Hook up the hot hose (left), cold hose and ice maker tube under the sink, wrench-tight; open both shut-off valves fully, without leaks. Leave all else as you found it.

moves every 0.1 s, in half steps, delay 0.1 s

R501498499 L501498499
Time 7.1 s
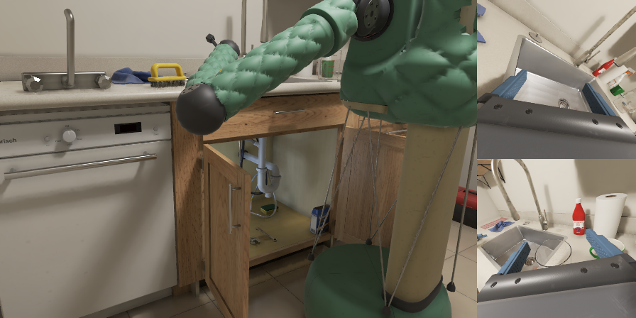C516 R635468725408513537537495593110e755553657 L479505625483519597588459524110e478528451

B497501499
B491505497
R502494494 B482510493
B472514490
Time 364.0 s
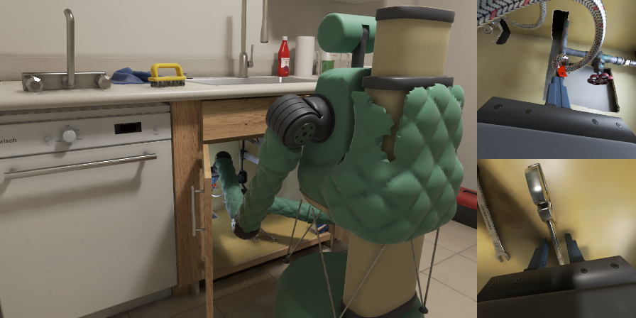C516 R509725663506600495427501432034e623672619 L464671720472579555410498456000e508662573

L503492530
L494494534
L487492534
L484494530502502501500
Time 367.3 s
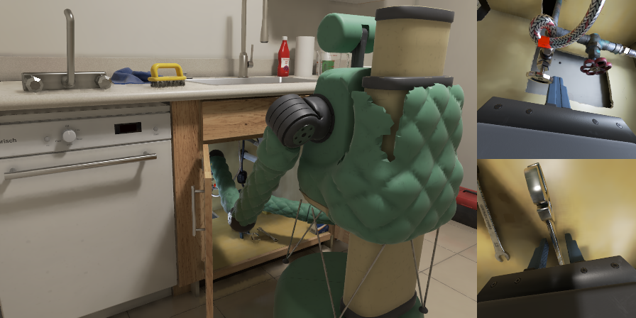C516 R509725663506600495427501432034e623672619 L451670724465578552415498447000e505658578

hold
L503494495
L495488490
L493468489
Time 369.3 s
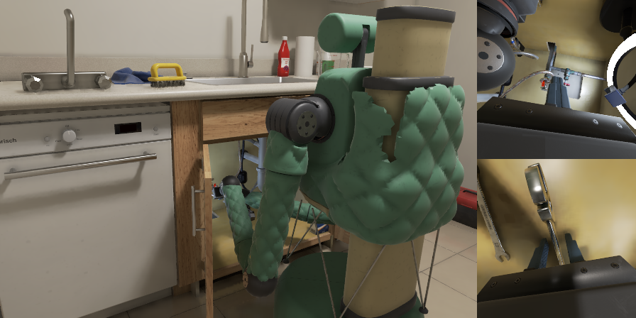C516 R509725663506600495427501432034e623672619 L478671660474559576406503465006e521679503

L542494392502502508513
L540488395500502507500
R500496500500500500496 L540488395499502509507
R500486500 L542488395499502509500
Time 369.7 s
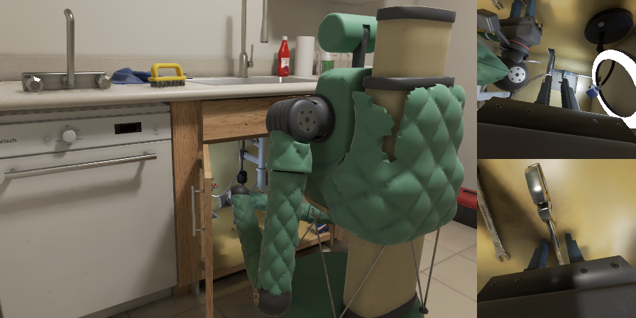C516 R509725663506600495427501432034e623672619 L486670638472556578406500466019e528675478

R500476500500500500495 L541488397499502509504
R500476500 L533488415500500507500
R500482500 L525492436499500506500
R500490500 L513496466
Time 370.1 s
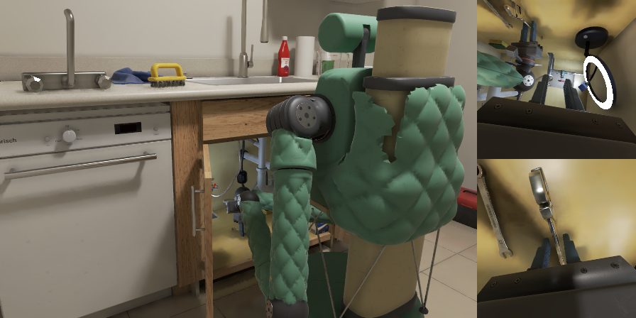C516 R509722663506600495427501432026e623671619 L494668617470555578406494467030e536667454

hold
hold
R500498500499500502474
hold
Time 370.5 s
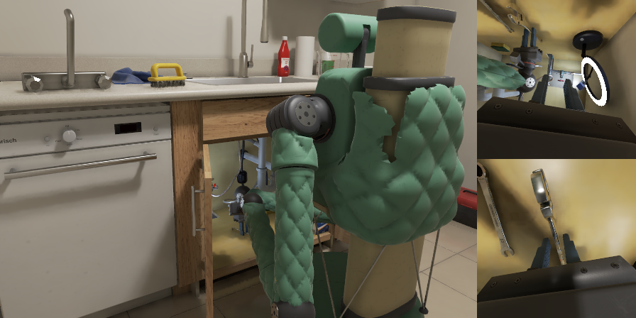C516 R509721663506600495427501432026e622671620 L496668612469555578406493468030e538665450

hold
hold
hold
hold
R502496501508498495500
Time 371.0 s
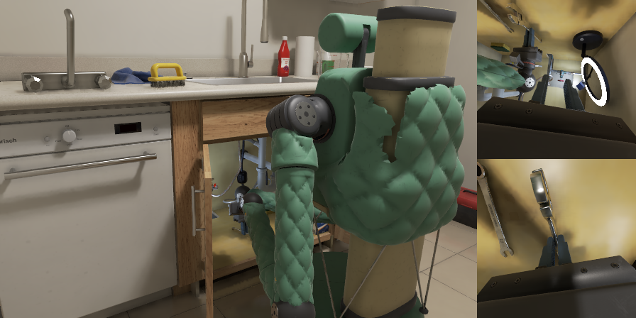C516 R509721663506600495427500432008e623671619 L496668612469555578406493468030e538665450

R505494503514496488500
R506492506521494480500
R506494509524492475500
R505494510528492473500
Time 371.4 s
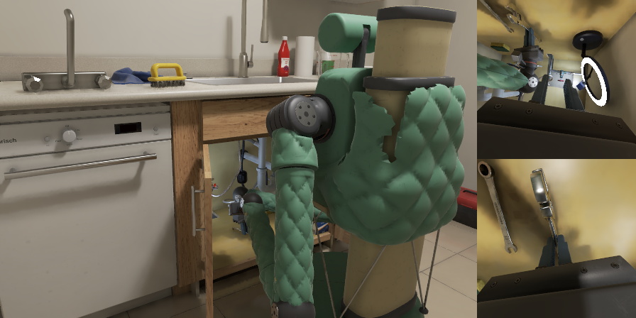C516 R510721663514599503429512431008e621670622 L496668612469555578406493468030e538665450

R508494510529492471500
R506494509527492474500
R506494506522494478500
R502496504517496484500
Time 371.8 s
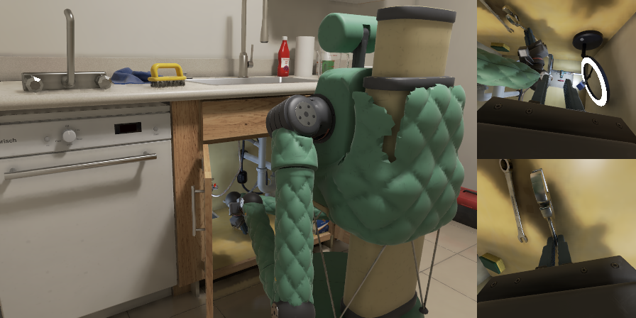C516 R511721665531592524438539432008e617668626 L496668612469555578406493468030e538665450

R501496503512498488510
R502500501506498494500
hold
hold
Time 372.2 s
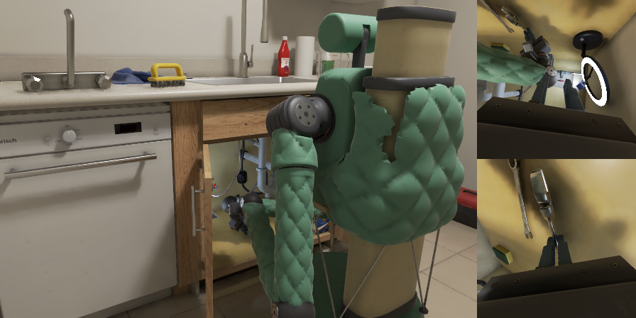C516 R512721666539586533443551435015e614666628 L496668612469555578406493468030e538665450

R500496500500500500516
hold
hold
hold
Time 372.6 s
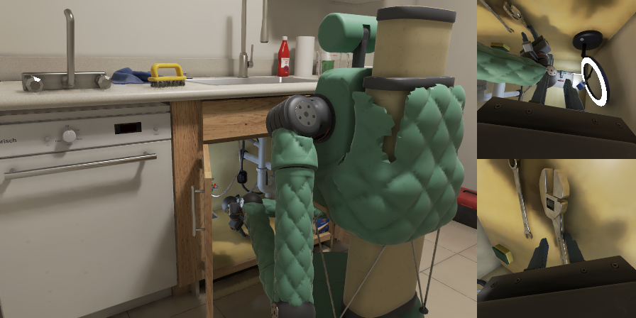C516 R512721666539586533444551435034e614666628 L496668612469555578406493468030e538665450

R500498500500500500516
hold
hold
hold
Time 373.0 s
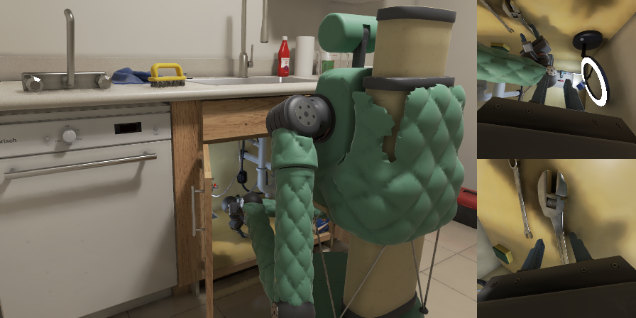C516 R512721666539586533444551435050e614666628 L496668612469555578406493468030e538665450

R501496498
R496486495
R491472492499500502500
R490456489489504510500e503500502
R492446490480506521500
